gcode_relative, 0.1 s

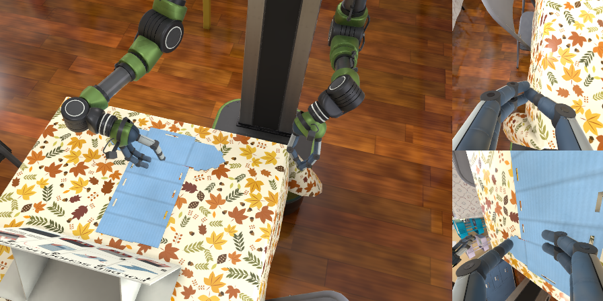R 594 -243 73, 0 65 -76, 0 -76 -65, 46, tips 0 -32 146, 12 31 146, -12 31 146. L 496 165 72, 50 0 -87, 0 -100 0, 0, tips 0 3 144, 12 -5 146, -12 -5 146. Base. Camera 1273 120 1113, -59 -13 -80, -25 97 3

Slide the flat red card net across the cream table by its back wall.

T1 G91 G1 X0.4 Y-0.2 Z-0.8 A0.0 B0.0 C0.0 S45.5
